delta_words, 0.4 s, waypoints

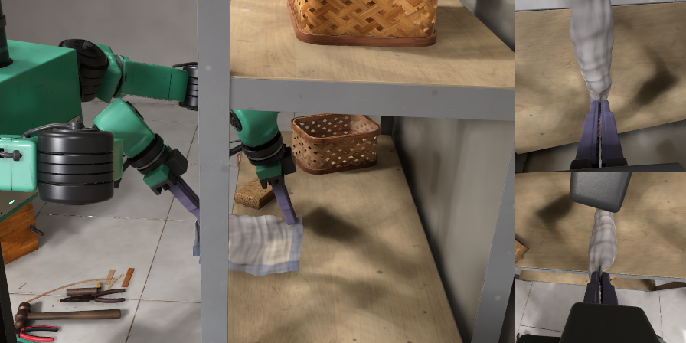R -83 604 1043, 57 81 12, -3 17 -99, 2. L 74 601 1039, 33 93 14, 1 -15 99, 2. Camera 1312, 1 44 90, 100 -3 0

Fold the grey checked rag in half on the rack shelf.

R right 60 away 14 tipaway 3 tipright 4 open 1 L right 60 down 1 away 14 tipaway 3 tipright 4 open 1
